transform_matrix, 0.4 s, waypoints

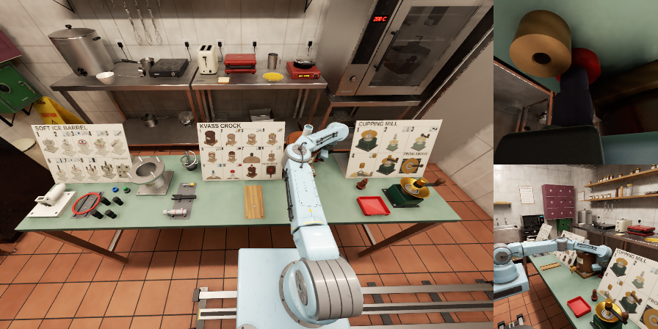R 687 -226 27, 6 17 -98, -94 33 0, 0. Base. Head 0 49. Camera 17 185 721, 66 0 -75, 0 -100 0
matrix: -0.325 -0.944 0.064 0.687 -0.929 0.331 0.166 -0.226 -0.178 -0.005 -0.984 0.027; gripper: 0.000
base: 0.000 0.000 0.000
head: 0.002 0.852

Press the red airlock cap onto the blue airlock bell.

matrix: -0.325 -0.944 0.061 0.687 -0.928 0.331 0.171 -0.227 -0.181 -0.001 -0.983 0.039
base: 0.000 0.000 -0.001
